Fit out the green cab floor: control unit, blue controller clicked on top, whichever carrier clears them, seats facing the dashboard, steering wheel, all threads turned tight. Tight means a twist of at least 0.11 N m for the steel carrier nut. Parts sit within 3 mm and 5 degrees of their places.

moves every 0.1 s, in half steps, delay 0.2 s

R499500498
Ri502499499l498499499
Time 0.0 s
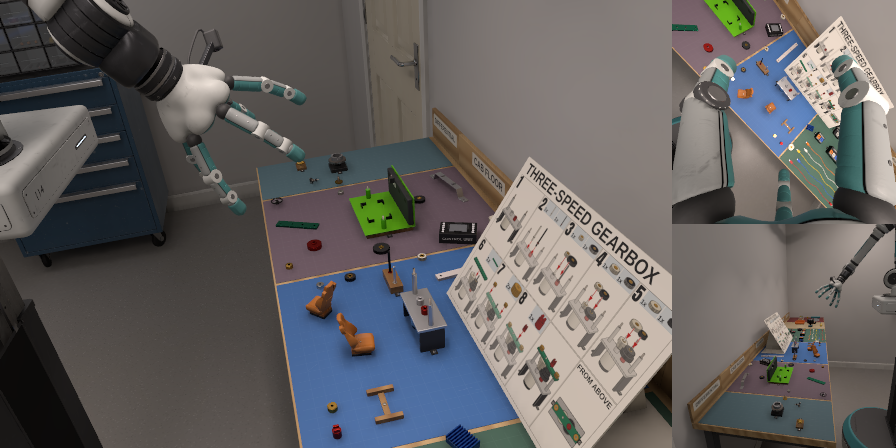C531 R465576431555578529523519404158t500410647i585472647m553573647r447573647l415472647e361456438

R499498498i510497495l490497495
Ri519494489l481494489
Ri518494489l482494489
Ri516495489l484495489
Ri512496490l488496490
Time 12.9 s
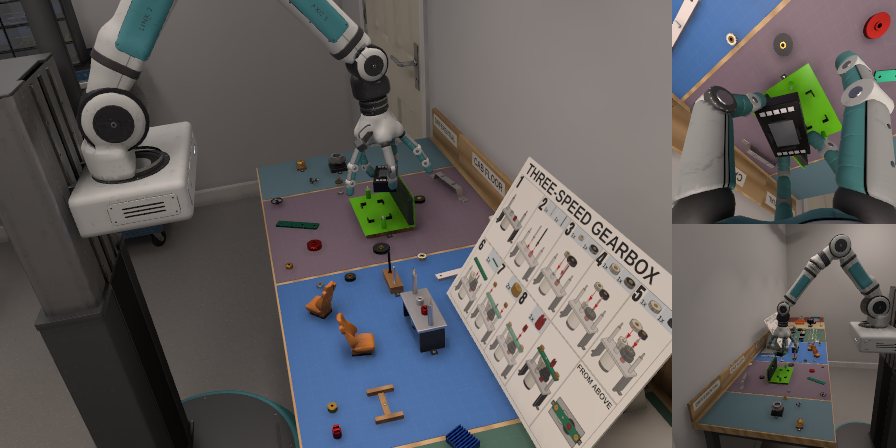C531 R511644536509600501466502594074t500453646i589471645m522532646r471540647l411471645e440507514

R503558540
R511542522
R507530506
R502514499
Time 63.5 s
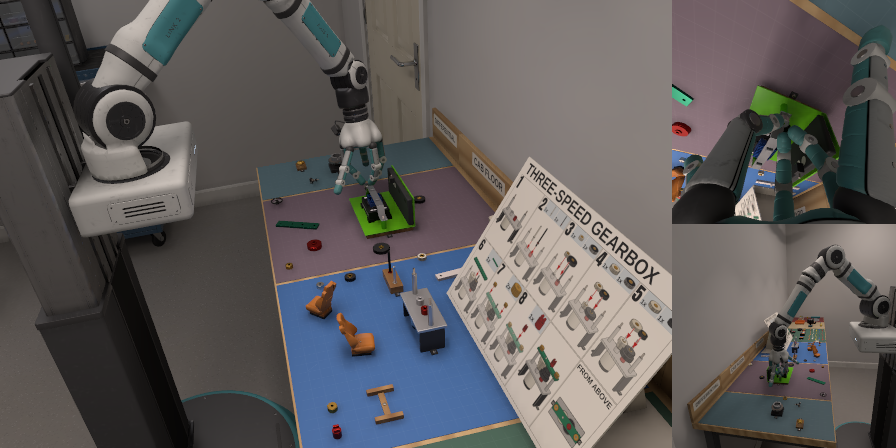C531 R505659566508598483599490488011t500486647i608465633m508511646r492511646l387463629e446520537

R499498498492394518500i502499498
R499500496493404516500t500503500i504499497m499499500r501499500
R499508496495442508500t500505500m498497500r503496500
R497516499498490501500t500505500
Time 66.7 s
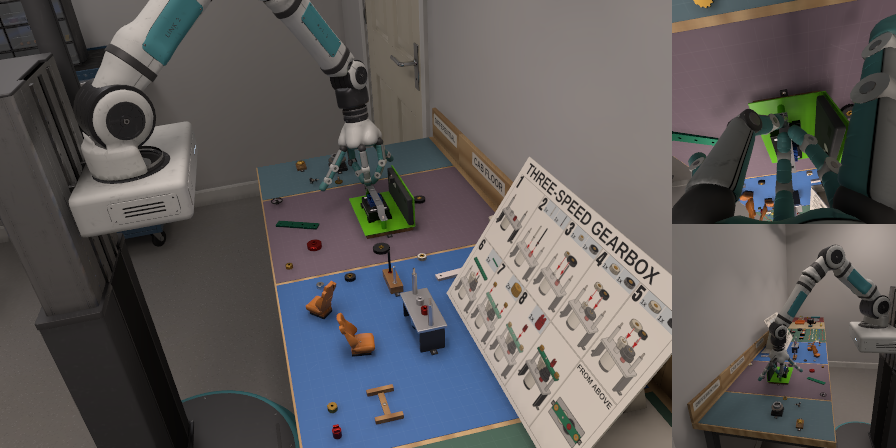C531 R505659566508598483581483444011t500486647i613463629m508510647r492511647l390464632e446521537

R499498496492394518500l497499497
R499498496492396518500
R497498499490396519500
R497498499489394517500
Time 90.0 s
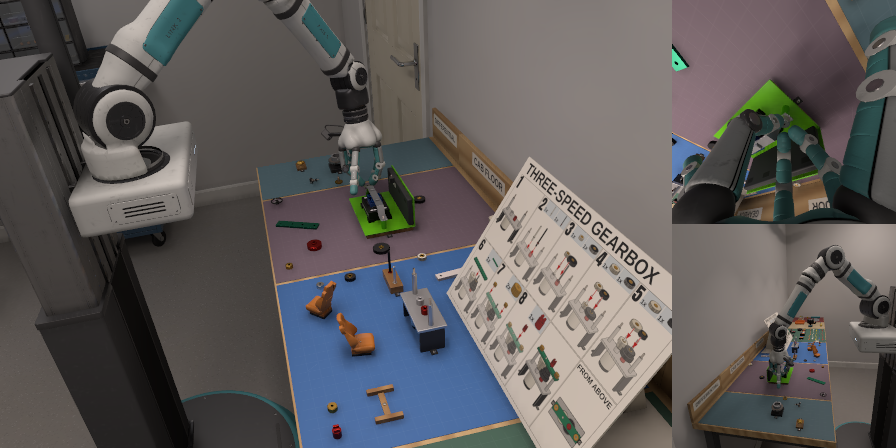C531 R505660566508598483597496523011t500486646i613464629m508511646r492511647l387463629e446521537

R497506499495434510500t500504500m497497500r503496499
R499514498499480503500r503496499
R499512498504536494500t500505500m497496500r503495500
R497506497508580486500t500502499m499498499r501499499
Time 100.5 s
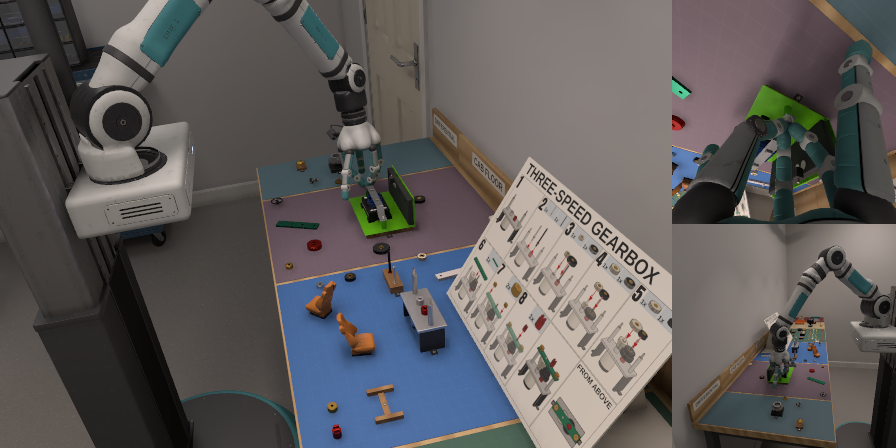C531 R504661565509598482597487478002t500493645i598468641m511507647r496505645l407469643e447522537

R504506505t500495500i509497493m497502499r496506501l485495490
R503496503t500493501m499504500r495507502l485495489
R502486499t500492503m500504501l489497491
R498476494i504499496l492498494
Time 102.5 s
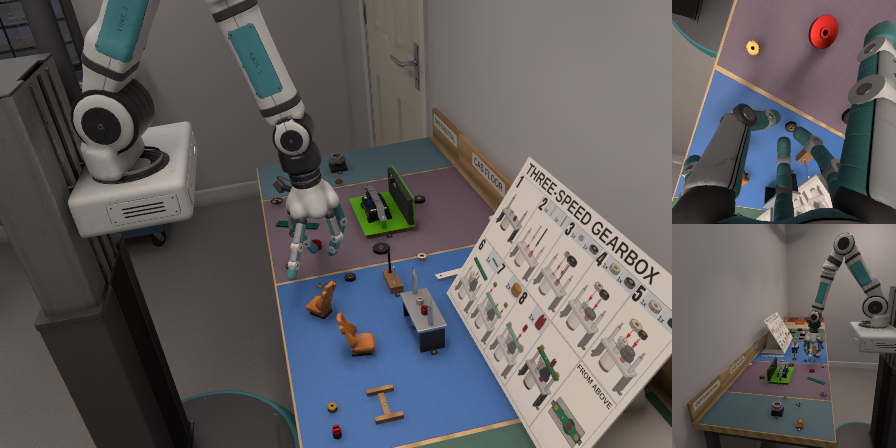C531 R477661489506600500598494481025t500479647i611464631m512516647r488517646l387464629e438503491

R494522485500500504500
hold
hold
R498500501
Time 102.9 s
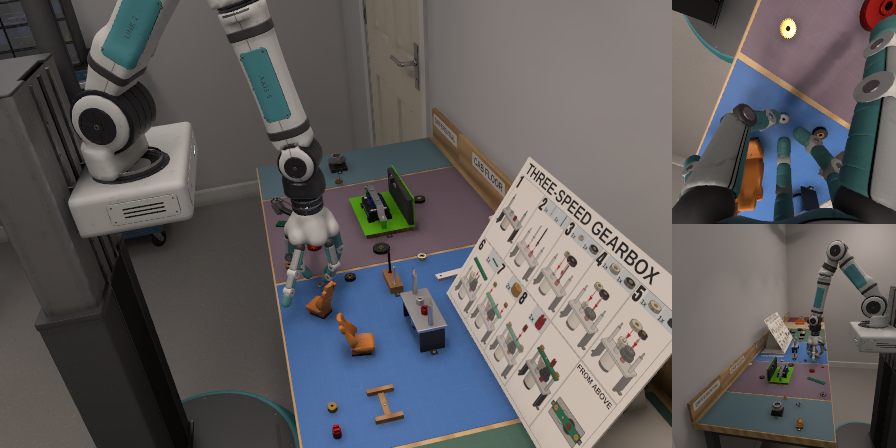C531 R475667482500600500598500482025t500479647i613463629m512516647r488517646l387464629e444507488

hold
hold
R498502501
hold
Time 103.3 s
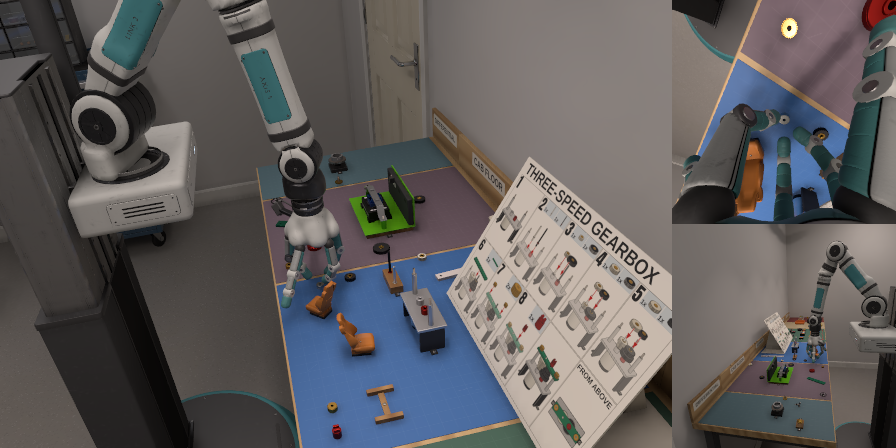C531 R475667483500600500598500482025t500479647i613463629m512516647r488517646l387464629e444507488

R500500500
hold
hold
R497510499
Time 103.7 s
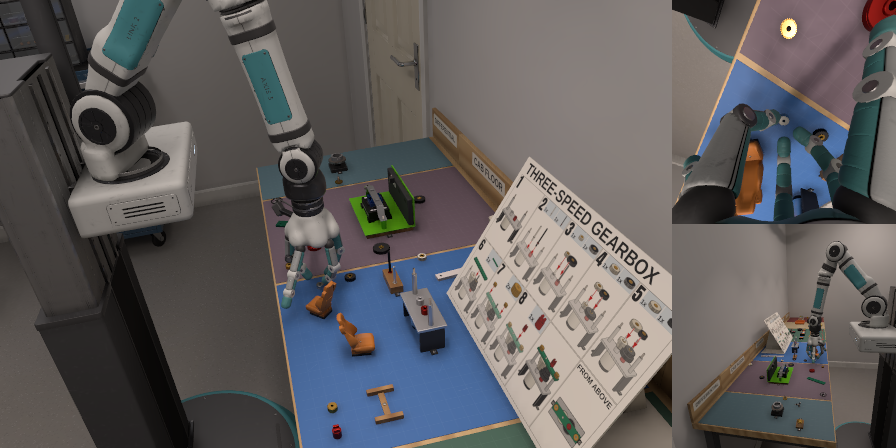C531 R475667483500600500598500482025t500479647i613463629m512516647r488517646l387464629e444508488

R499522498
R501524497
R499518498
R497510499
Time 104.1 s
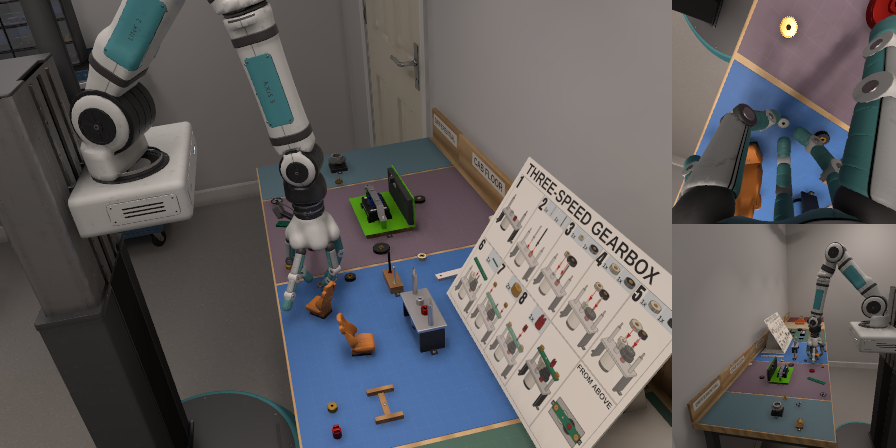C531 R475671483500600500598500482025t500479647i613463629m512516647r488517646l387464629e448510487

hold
hold
Rt500502500m499498500r501499500
Rt500505500m497496500r503496500
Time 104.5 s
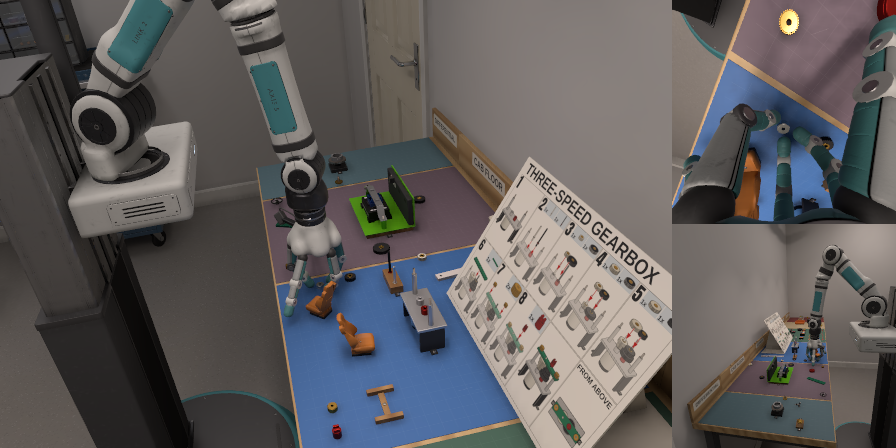C531 R475672483500600500598500482025t500480647i613463629m512516647r488517646l387464629e449511487

hold
Rt500506500m497496500r503496500
Rt500506500m497495500r503496500
Rt500506500m497495500r503496500
Rt500501499m499499499r503496499
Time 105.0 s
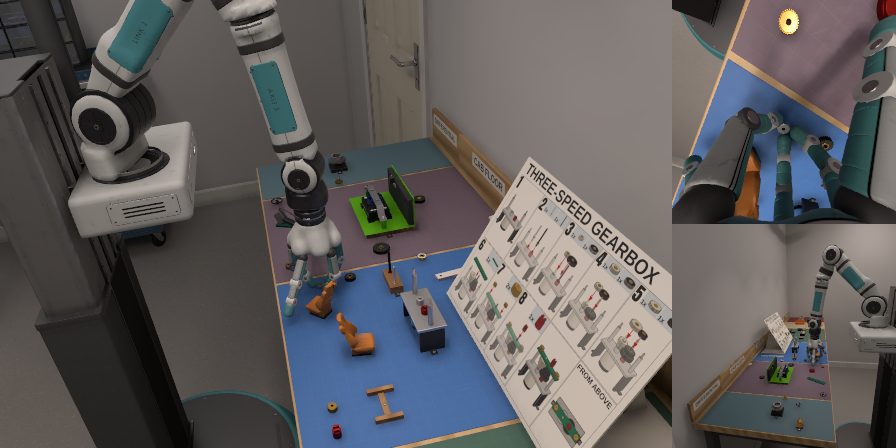C531 R475672483500600500598500482015t500485647i613463629m509512647r490513647l387464629e449511487

Rt500504497m497497497r502498498l501500501
Rt500506496i496502504m496495496r502497497l504501503
Ri494502505l506502505
Ri494502505m497496498l506502505
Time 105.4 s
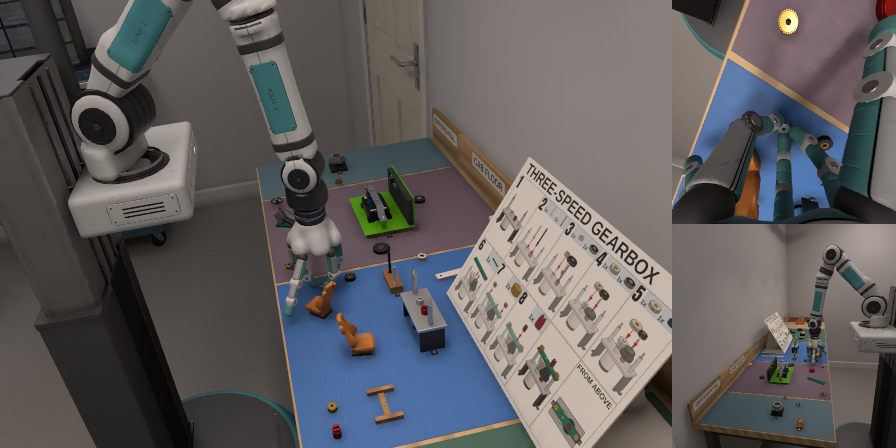C531 R475672483500600500598500482012t500486647i612463630m508511647r492512647l388464630e449511487

Ri495502504m498496498l506502505
Ri494502505l506502505
R499496498i494502505l506502505
R500474500
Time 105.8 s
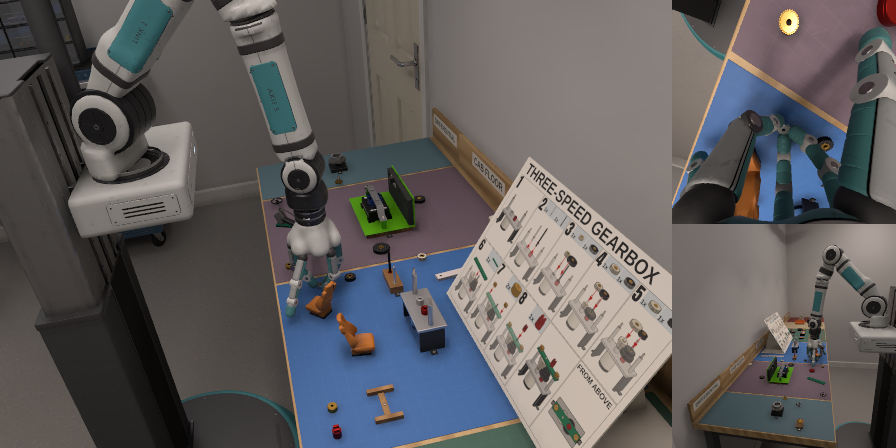C531 R475672483500600500598500482012t500487647i606466635m508511647r491512646l394466635e449511487

R505450507500496500500i499500501
R524438534500490500500i501500499l500500499
R547440565500486500500
R566452586500480500500i502499499l499500499
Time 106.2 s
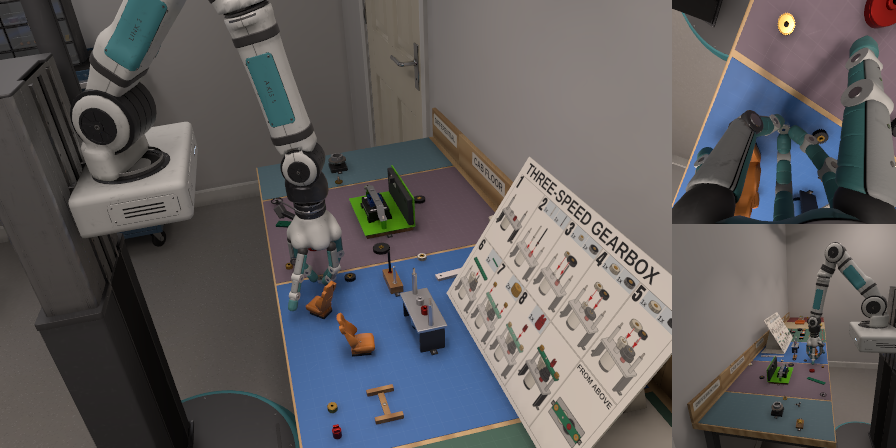C531 R477664485500600500599500485012t500487647i602467638m508511647r491512646l399467639e442506490

R573466594500478500500l503501502
R575478598502476499500
R575486598502476499500
R572492592502478499500i499501501
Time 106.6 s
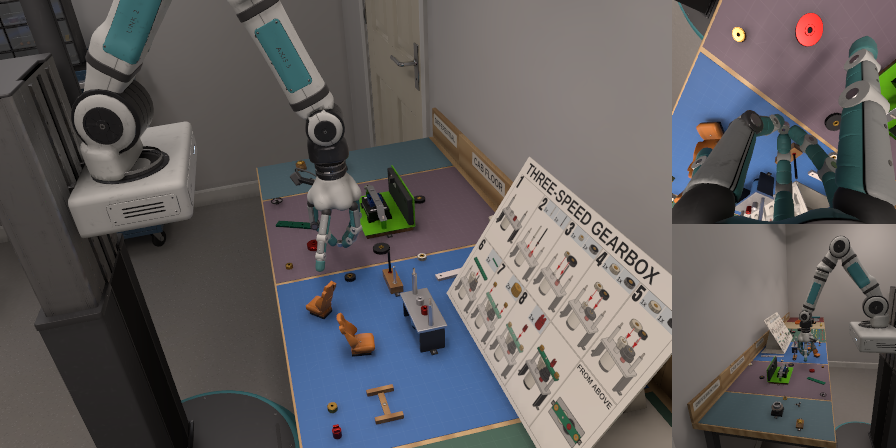C531 R491656503500600499600500498012t500487647i602466638m508511647r491512646l400468639e441505501

R566496586502482499500
R556502573502486499500
R543508556502490499500
R524518529
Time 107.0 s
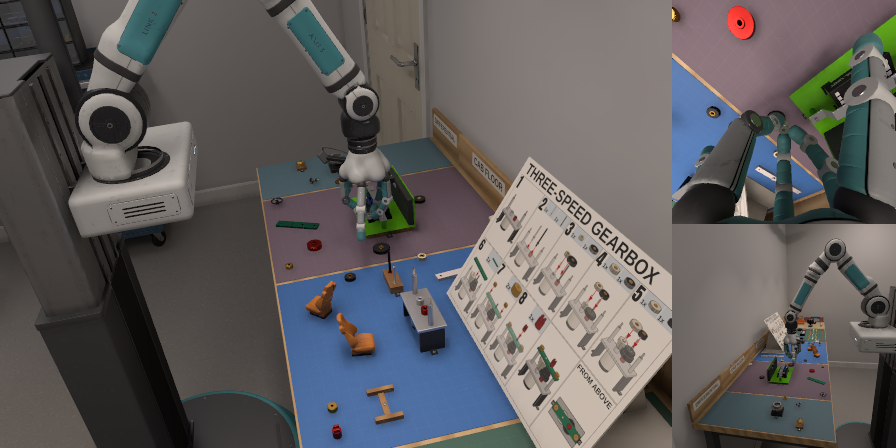C531 R508655524500600500599500515012t500487647i602467638m508511647r491512646l402468641e448511510

R507522508i501499499
R499516498
hold
Ri499500500
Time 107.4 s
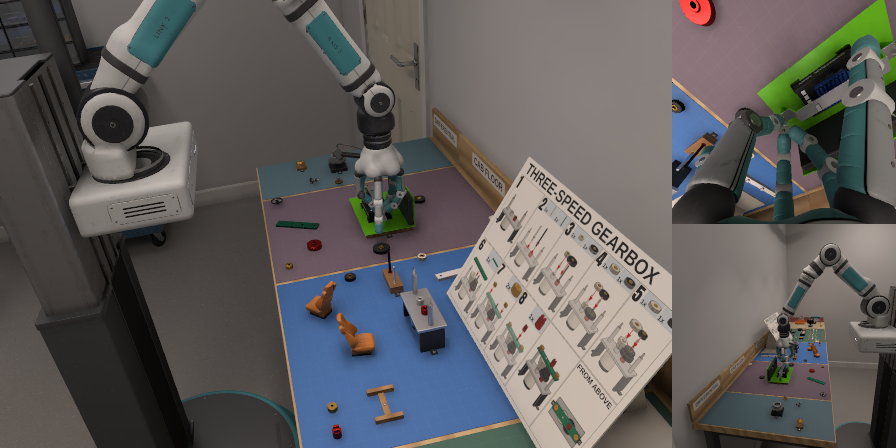C531 R511659528500600500599500517012t500487647i603467638m508511647r491512646l402468641e452515513

hold
Ri498501501
Ri496501502
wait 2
R497496497
hold
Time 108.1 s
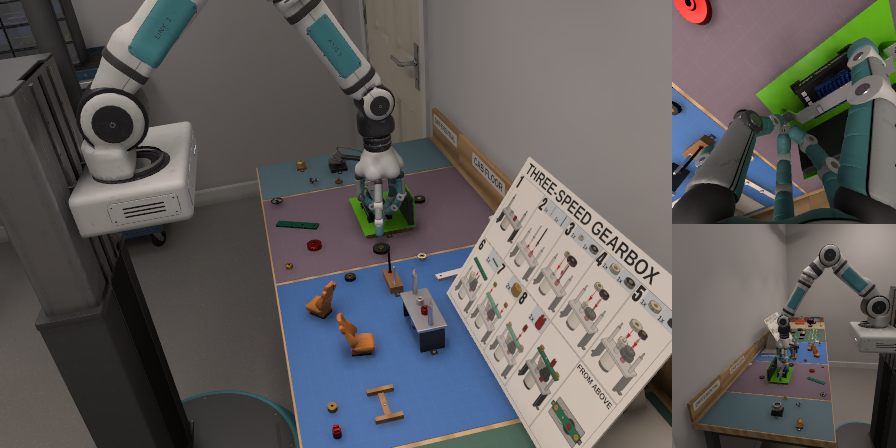C531 R511660528500600500599500517012t500487647i598468640m508511647r491512646l402468641e452515512

R499496496
hold
hold
hold
R499504498
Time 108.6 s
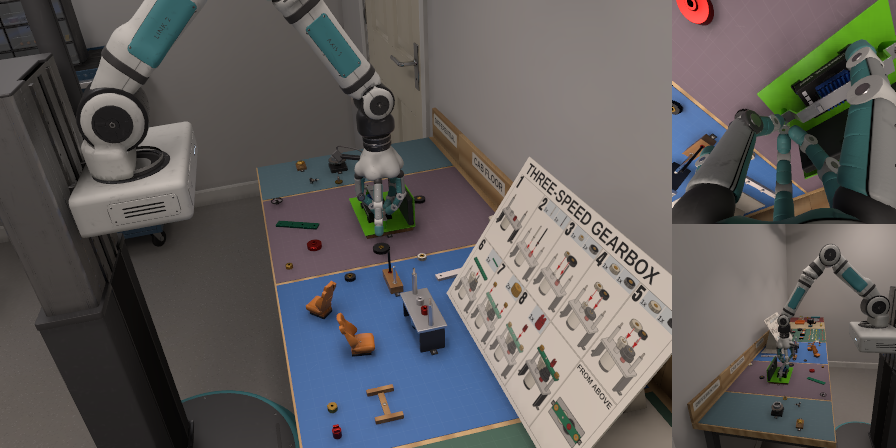C531 R511659528500600500599500517012t500487647i598468640m508511647r491512646l402468641e451515512

R499508498
R499510498
R499506498
R499506496
R499506496
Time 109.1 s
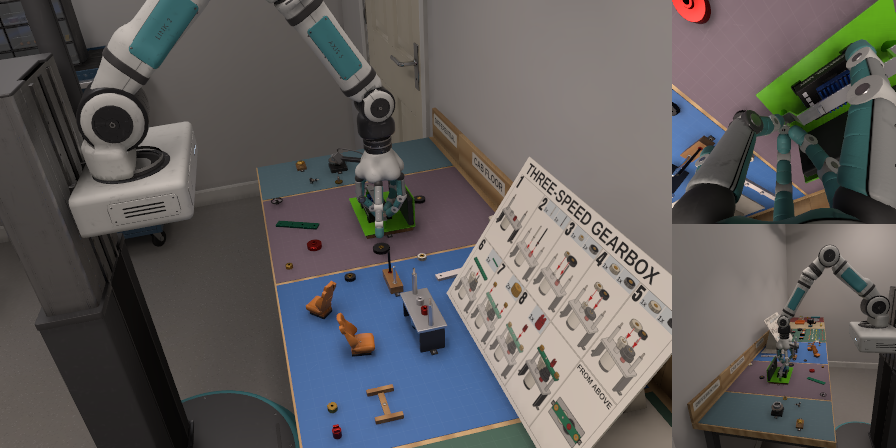C531 R511661528500600500599500517012t500487647i598468640m508511647r491512646l402468641e453516513

R499504498
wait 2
Rt500503499m499498499r501499500
Rt500501500m499500500r500499500
Rt500499500m500501500r500501500
Rm501501500r499501500
Rt500499500m501501500
Rt500499500m501501500r499501500
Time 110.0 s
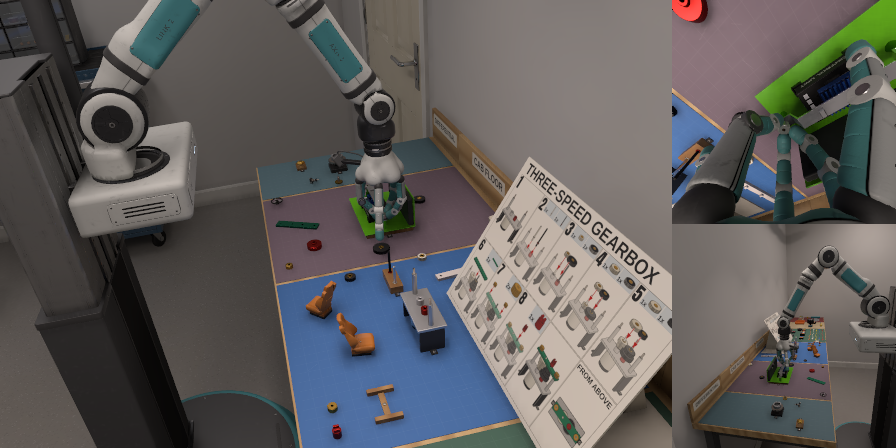C531 R511662528500600500599500517014t500485648i598468640m509512647r492512646l402468641e453517513

Rt500495499i501500499m503504500r497504500l499500499
Rt500494499i508498495l492497495
Rt500496499i509497494r498503500l489496492
Ri509497494l489496491
R499494498i508497493l495498495
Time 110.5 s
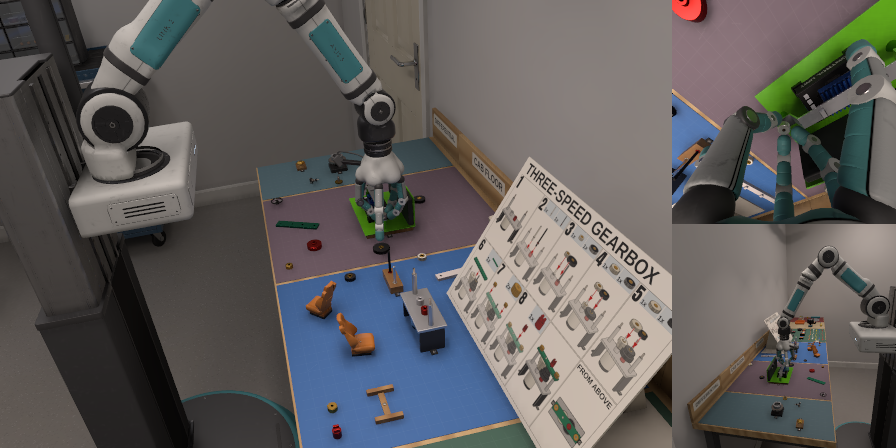C531 R511662528500600500599500517023t500480647i602467638m511515647r489516646l398467638e453517513

R499486498i506498495l497499498
R497482497502480499500t500503500i505499496m497496499r502498500l494498494
R497486497504446499500t500505500m496495499r502496500
R499492496506422498500i501500499r502496500
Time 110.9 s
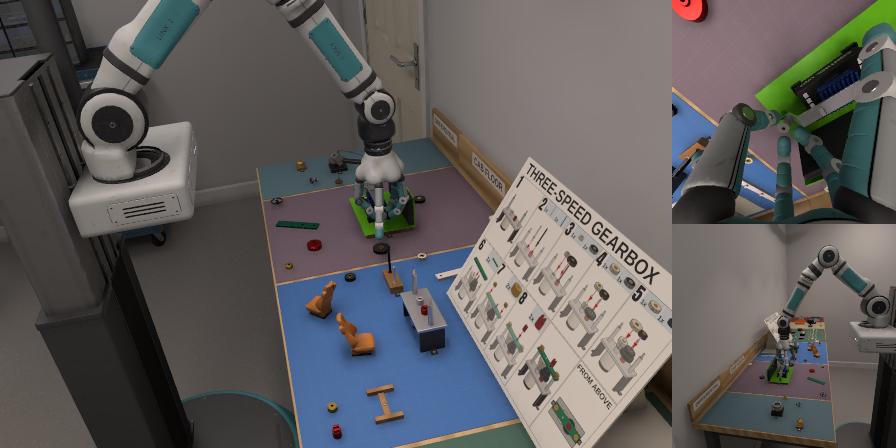C531 R511661528501600500598499518025t500480646i611464631m512516647r488516646l393465634e452515512

R499494496507416497500t500505500m498497500r503496500
R499494496509416496500t500503498m498497498r502497498l499500500
R499494496509414495500t500501500m500499500r501499500l499500500
R499496498508414493500t500502499m499498499r501498499
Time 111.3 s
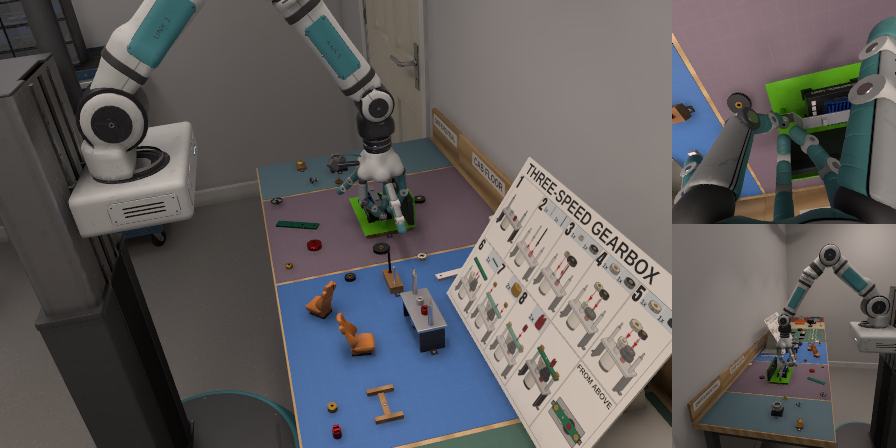C531 R511659528501600506568495573012t500486646i610464632m508511646r491512646l387463629e451514510

R499496498507416491500t500507497i501500499m496495497r504495497l504501503
R499498496506416489500t500500501i503499497m500501501r500500501l501500500
R499500496506414489500t500501499i503499497m499499499r501499499
R499502496508414486500t500505497i501500499m496496497r504496497l499500499
